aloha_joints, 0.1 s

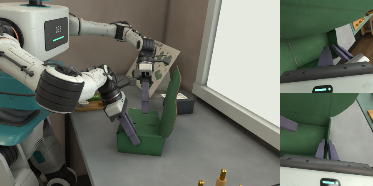R joints 80 35 -101 123 43 -81 93, 460 -99 56, 51 3 -86, 4 -100 -1, 14. L joints 84 36 -89 102 93 -57 65, 477 3 126, 10 -53 -84, 0 -85 53, 0. Torso joints 357. Base. Camera 515 -913 536, -6 93 -35, 99 10 8
[1.465, 0.621, -1.552, 1.776, 1.620, -0.998, 1.142, 0.00, 1.398, 0.607, -1.759, 2.147, 0.749, -1.408, 1.624, 0.11, 0.357, 0.000, 0.000, 0.000]

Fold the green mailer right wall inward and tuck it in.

[1.467, 0.420, -1.567, 1.640, 1.569, -0.977, 1.207, 0.00, 1.393, 0.604, -1.763, 2.137, 0.756, -1.402, 1.618, 0.07, 0.356, 0.000, 0.000, 0.000]
